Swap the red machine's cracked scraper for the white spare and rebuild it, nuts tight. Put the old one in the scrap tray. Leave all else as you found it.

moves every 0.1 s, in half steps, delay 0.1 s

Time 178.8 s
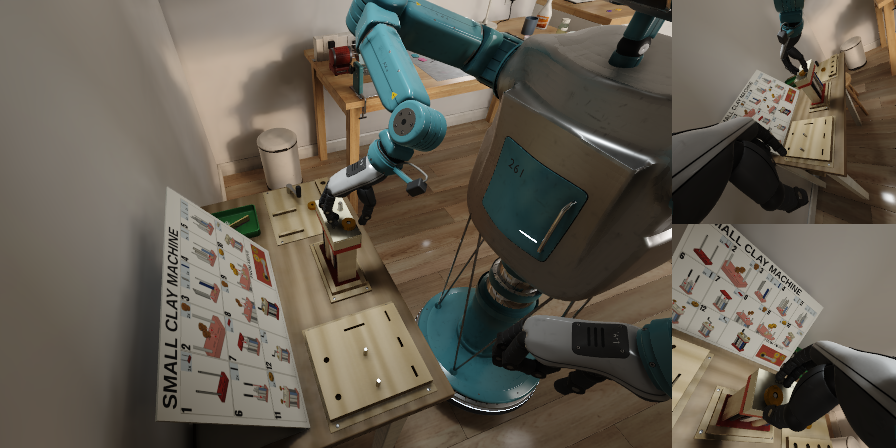C547 R503617363499600501400499498038t516520624i524573625m506573625e517545432 L556605285500600500590500457035t515488625i515419626m507457574e643570249

R502500500500386498500
R500500500500400500500e508510570
R498500501500414498500
R498500501500422498500
R498502500498424500500
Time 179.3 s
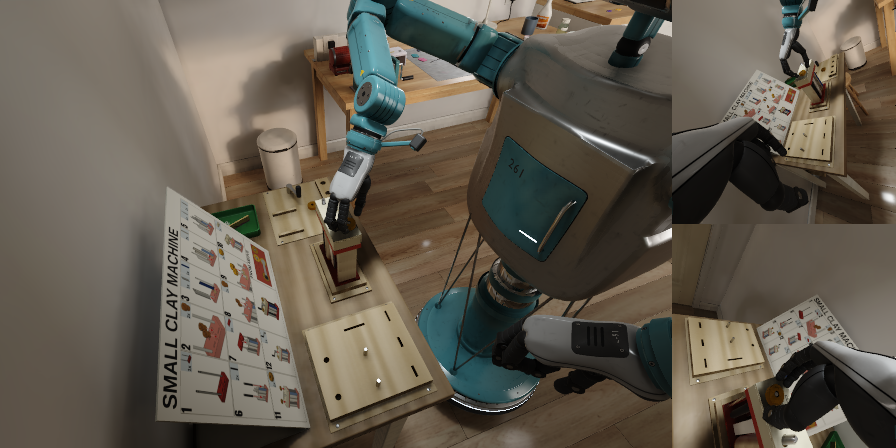C547 R504617363499600502445501416038t515520624i524573625m506573625e518547453 L556604286500600500590500457035t515488625i515419626m507457574e643570249

R497506497498426500500e489548512
R499508498500426500500t500503500i500498500m500497500e481582502
R500508500502418500500t500506500i500495500m500495500e478604487
R500510502502406500500i500495500m500495500e480594462
R500510502500396500500t500505500i500495500m500495500
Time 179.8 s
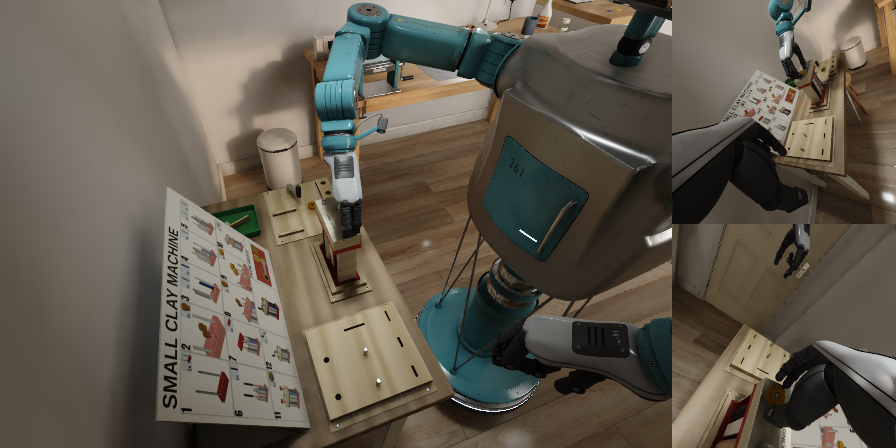C547 R503618363499600501521501402031t515524625i524570625m506570625e514569453 L556604286500600500590500457035t515488625i515419626m507457574e643570249

R500504498500388500500t500504500i500495500m500495500
R500498498500408500500t500504500i500495500m500495500
R500498498500452500500t499502500i500494500m500495500
Rt499500500i500494500m500499500
Rt499507498i500498499m500498499
